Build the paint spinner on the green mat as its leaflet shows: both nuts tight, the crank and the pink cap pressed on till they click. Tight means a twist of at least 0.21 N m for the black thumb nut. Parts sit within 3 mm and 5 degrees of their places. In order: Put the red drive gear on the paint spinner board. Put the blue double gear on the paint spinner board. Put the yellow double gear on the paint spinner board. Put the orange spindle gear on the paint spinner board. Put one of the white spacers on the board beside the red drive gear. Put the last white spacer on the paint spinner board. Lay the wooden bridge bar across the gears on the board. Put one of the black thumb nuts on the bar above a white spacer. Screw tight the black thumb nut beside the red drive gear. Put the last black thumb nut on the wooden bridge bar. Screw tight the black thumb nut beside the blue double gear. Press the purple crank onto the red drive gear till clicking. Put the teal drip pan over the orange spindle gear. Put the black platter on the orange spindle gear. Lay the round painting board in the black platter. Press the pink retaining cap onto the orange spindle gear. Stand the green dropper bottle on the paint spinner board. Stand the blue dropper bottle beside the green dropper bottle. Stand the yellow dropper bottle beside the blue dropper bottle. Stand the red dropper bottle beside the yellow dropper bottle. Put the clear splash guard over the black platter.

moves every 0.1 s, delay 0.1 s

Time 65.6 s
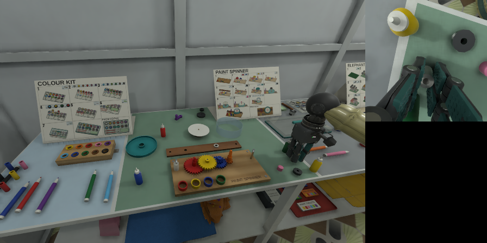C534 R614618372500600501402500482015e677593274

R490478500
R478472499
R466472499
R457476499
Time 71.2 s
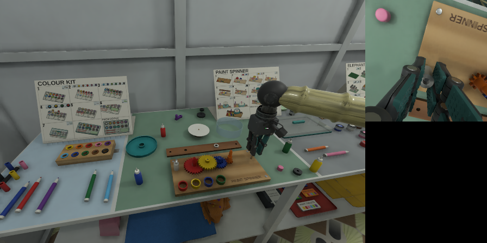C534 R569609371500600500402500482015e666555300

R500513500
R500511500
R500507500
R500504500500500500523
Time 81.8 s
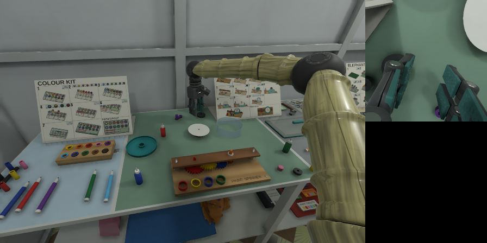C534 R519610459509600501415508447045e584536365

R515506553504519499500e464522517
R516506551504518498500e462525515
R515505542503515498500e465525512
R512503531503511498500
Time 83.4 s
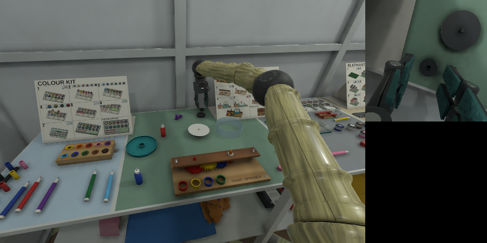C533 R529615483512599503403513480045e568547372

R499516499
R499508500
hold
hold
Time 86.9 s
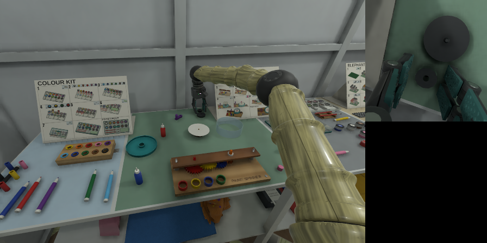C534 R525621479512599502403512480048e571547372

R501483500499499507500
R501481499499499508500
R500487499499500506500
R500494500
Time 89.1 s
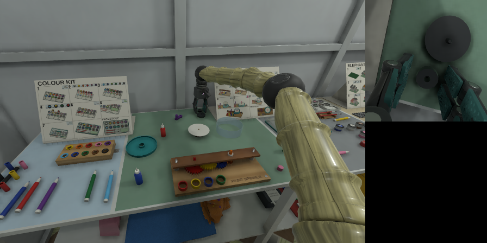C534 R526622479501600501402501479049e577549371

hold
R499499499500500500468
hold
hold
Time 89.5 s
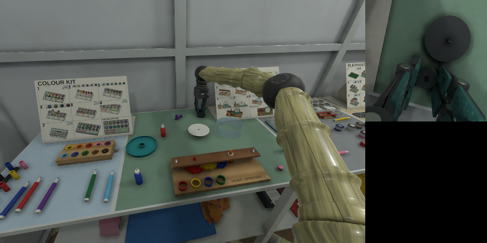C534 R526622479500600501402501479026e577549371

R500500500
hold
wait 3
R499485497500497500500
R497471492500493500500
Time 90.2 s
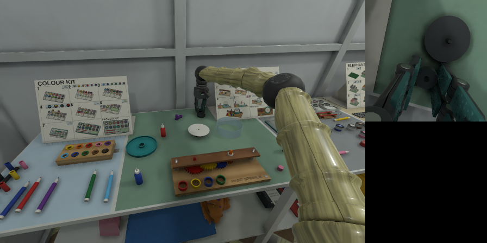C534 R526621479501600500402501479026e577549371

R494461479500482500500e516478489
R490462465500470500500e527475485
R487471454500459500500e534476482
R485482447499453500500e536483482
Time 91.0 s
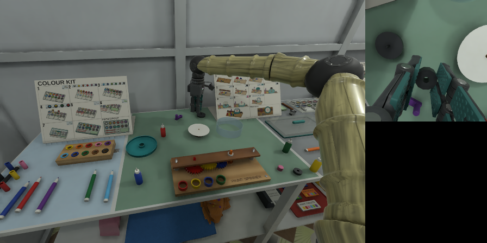C534 R516603444501600502472502404026e598534359

R484497443499450500500e523501489
R485498443499450500500e520502491
R484498444498450500500e516503493
R484497444498450500500e514504494
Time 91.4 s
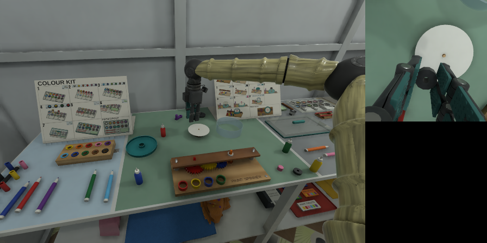C534 R508602417500600501553501415026e610534353

R484498444499450500500e511504495
R484498443499450500500e509503496
R484497443499450500500e506503498
R484497444499450500500e504503499
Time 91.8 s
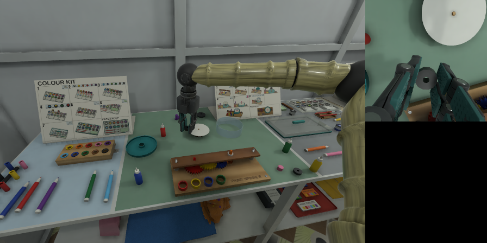C534 R502601395500600501594500465026e614535351

R484498443499450500500e501502500
R484499444498450500500e498503502
R485499447498453500500e496504504
R486501451499457500500e494504506
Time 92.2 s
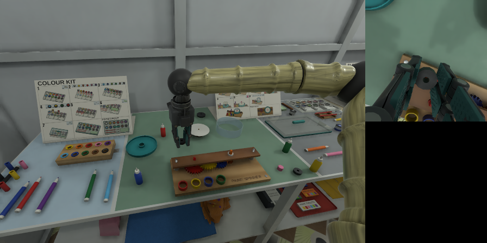C533 R496600371500600501592499538026e615535351

R490505463499467500500e494504506
R493508476499479500500e495505505
R496507489499490500500
hold
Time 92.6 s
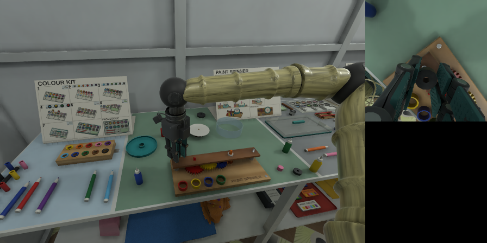C534 R492602357501600501568499573026e612537354

hold
hold
R499503500
R499505501
R499506500
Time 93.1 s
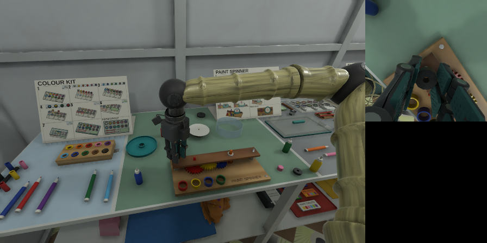C534 R492603357501600500568499573026e612537354

R499506500
R499506500
R500506500
R500506500
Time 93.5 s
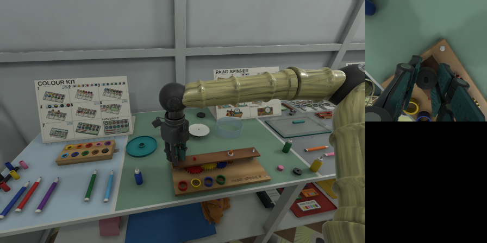C534 R492606358501600500568499573026e611538354

R500506500
hold
hold
R499504500500522501500e501499499
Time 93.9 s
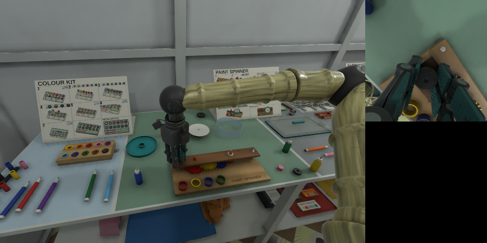C533 R492607358501600500568499573026e611539355

R499504500500544501500e500493497
R499504500500552500500e499489496
R499504500500553500500e499489496
R499503501500553500500e499489496
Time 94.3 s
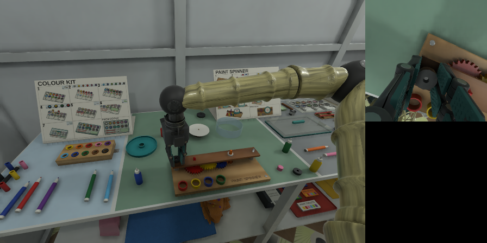C533 R492607358500600501599500511026e611534353

R499503501500553500500
R500503501500554500500e498485494
R500503501500554500500
R500503501500553500500e497485494
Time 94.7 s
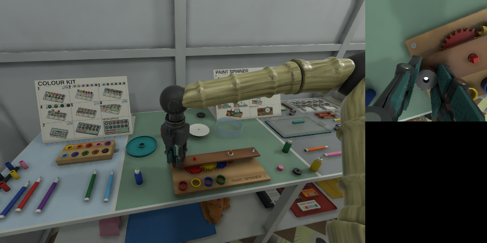C533 R492607358500600501584500445026e610529351

R500503501500553500500
R500503501500554500500e496485494
R500503501500554500500
R500503501500553500500e495484493
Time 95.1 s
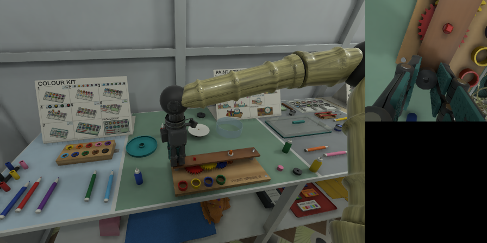C533 R492607358500600500519500402026e609522348

R500503500500553500500
R500503500500553500500e493482492
R500503500500553500500
R500503500500554500500e491481490
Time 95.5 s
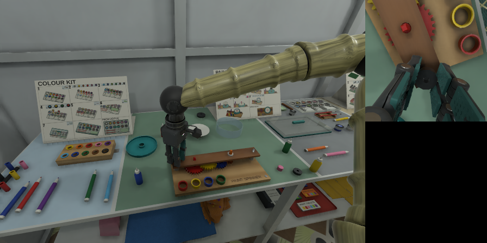C533 R492608358500600501444501417026e606514345

R500503500500555500500
R500503500500556500500e488478489
R499503500500556500500
R499503500500556500500e485476487
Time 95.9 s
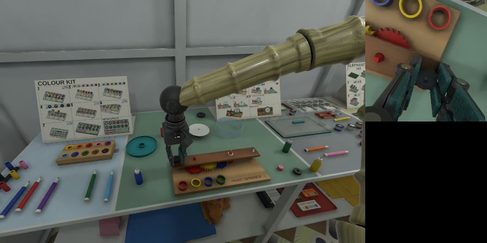C533 R492608358500600501401500485026e602505340

R499503499500556500500
R499503499500556500500e481474484
R499503499500556500500
R499502499500552500500e478474482
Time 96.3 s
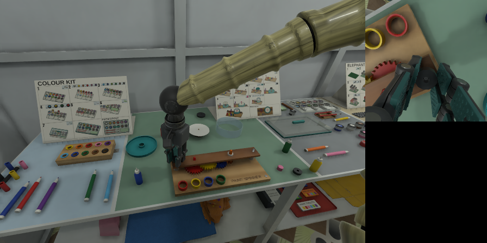C533 R492607358500600501429500570026e592490330

R498502499500542500500
R498502499500529501513
R498502499500514500500
hold
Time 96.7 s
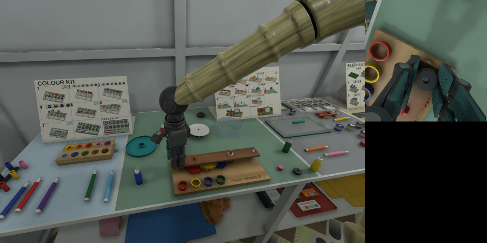C533 R492608357501600501466500594039e586483325

hold
hold
R500500500
hold
hold
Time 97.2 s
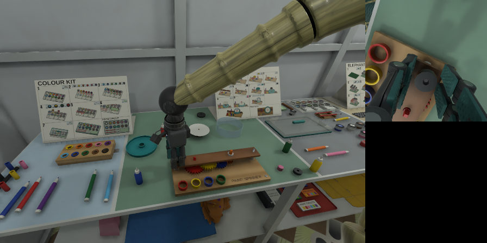C534 R492608357501600501466500594039e586483325

hold
R500500500500477500500e514515512
R500500500500454500500
R501501501499446500500e526531522
R500500500500445500500e523531521
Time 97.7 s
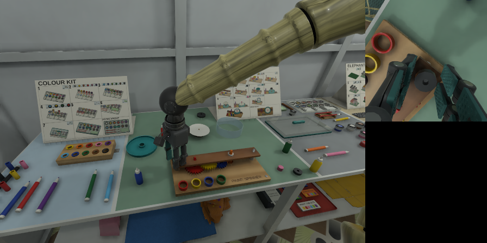C534 R492608357501600501429500571039e593492332

R499500500500445500500e520529519
R500500500500445500500
R500501500500445500500e515527515
R500500500500445500500
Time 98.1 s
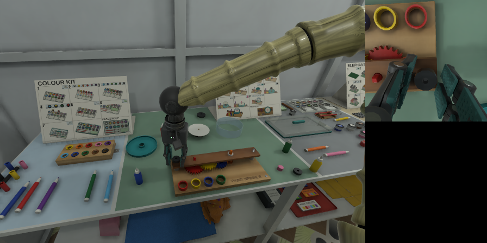C534 R492608358501600501400501506039e599501337

R500501500500446500500e512525514
R500500500500447500500
R500501500500448500500e509522511
R500500500500448500500
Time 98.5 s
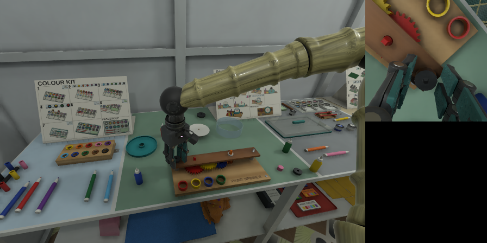C534 R492608358500600501428501431039e605511343

R500500500500447500500e507521510
R499500500500448500500
R499501500500448500500e505519509
R499500500500447500500
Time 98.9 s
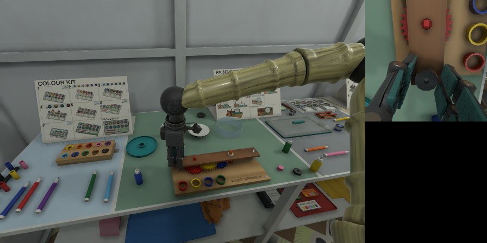C534 R492608358500600501498501400039e608520347

R500500500500448500500e505518507
R500500500500448500500
R499500500500447500500e504518507
R499500499500447500500
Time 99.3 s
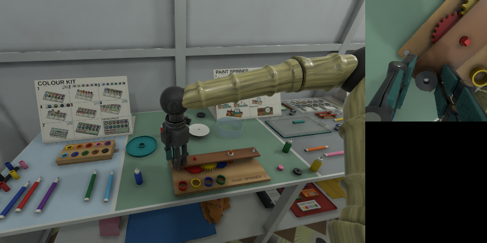C534 R492608358500600500577500436039e610529351

R500501499500448500500e503516506
R500500500500448500500
R500500500500447500500e503515506
R499500499500447501500
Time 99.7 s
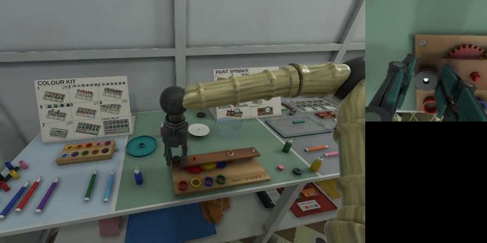C534 R492608358500600500600500500039e611534353

R499501499500451501500e502513504
R500500500500461500500
R500500500500473500500e499509503
R500500500500487500500
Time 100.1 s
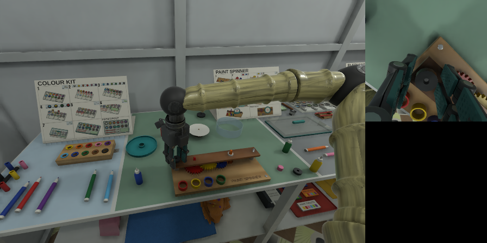C534 R492608358500600500573500569039e612540355

hold
hold
R499499499500500500481
hold
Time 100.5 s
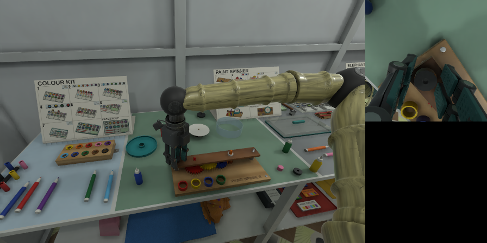C534 R492608358500600500568500574039e612541355

hold
hold
hold
hold
R500500500500522500500
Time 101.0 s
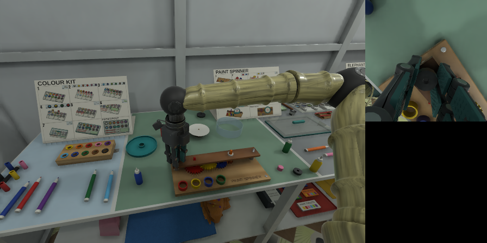C534 R492608358500600500568500574026e612541355

R500500500500544499500e498489497
R499500500500552499500
R499500500500553500500e498486495
R499500500500553500500
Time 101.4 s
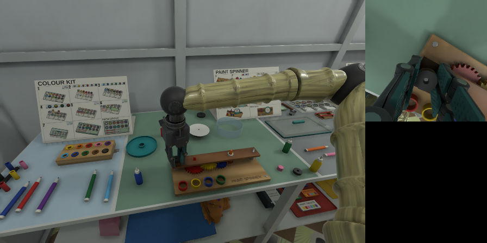C534 R492608358500600500595500531026e611537354

R499500500500552500500e497486495
R500500500500552500500
R500500500500553500500e497486495
R499500500500553500500
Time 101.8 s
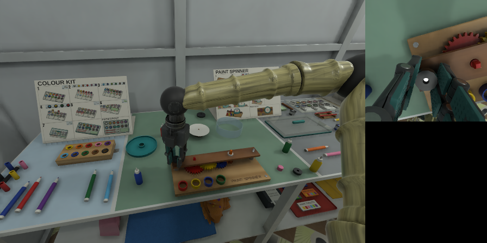C534 R492608358500600501583501445026e610528351

R499500501499552500500e496485494
R499500501499552500500e495485494
R500500501500553500500e495484493
R500500500500553500500
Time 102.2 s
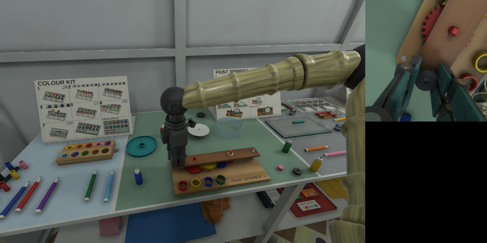C533 R492608358500600501529501404026e609523349

R500500500500553500500e494482492
R500500500499552500500
R500500500499552500500e493482492
R499500500500553500500
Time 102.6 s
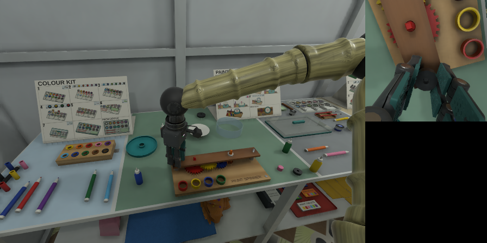C534 R492608358500600501452501412026e606515345

R499500500500554500500e490479489
R499500500500555500500e490480489
R500500500500555500500
R499500500500555500500e486474486
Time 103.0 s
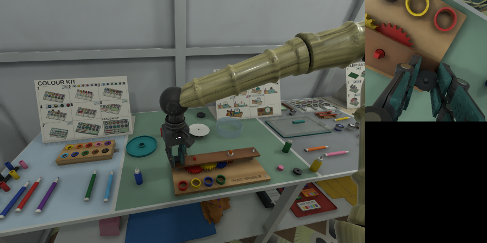C533 R492608358500600501403501475026e602506340

R499500500500555500500
R499500500500555500500e483474484
R499500499500555500500
R499500499500552500500e480474482
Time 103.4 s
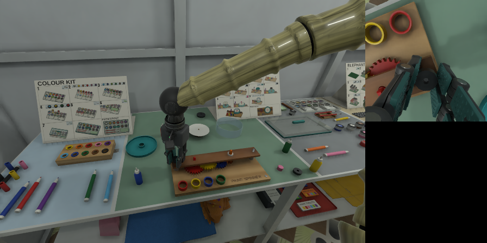C533 R492608358501600501422500563026e593491331

R499500499500541500500
R499500499500527500513
R498500499500513500500e494494496
hold
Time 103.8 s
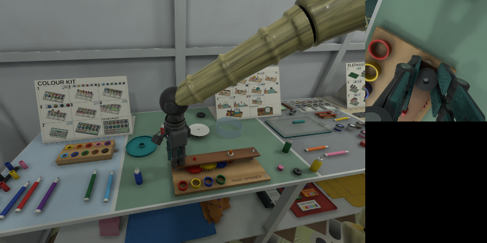C533 R492608357501600500466500594033e587485327

hold
R500499500500500500500
hold
R500500500
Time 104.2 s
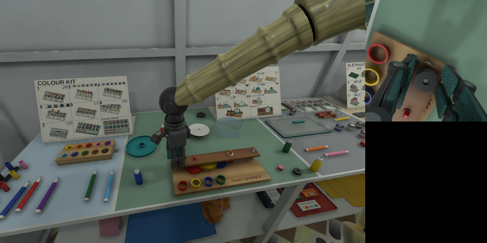C533 R492608357501600500467500594039e587485327

hold
hold
R500500500500477500500
R500500500500454500500e521524518
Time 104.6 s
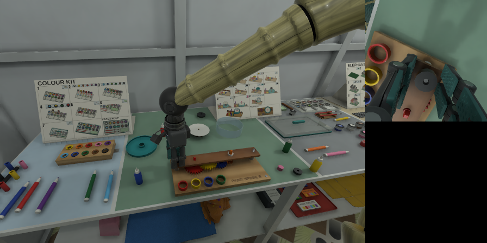C533 R492608357501600500463500593039e589487328

R501500500500446500500e525530521
R501500500500445500500e522530520
R500500500500445500500
R500500500500445500500e516527516
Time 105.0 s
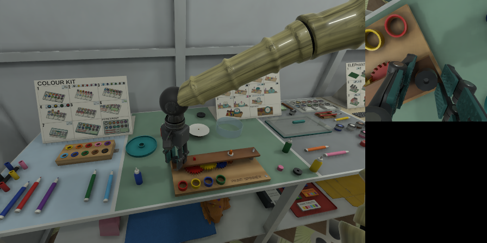C534 R492608357500600501407500537039e598499336

R500500500500445500500
R500501500500445500500e513526514
R499500500500446500500
R500500501500447500500e510523512
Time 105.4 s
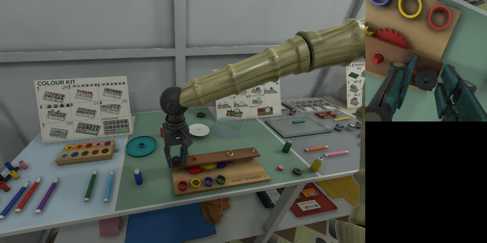C533 R492608358500600501410501456039e604510342

R500500500500447500500
R500501500500447500500e508521510
R499500500500448500500
R500500500500448500500e506520509
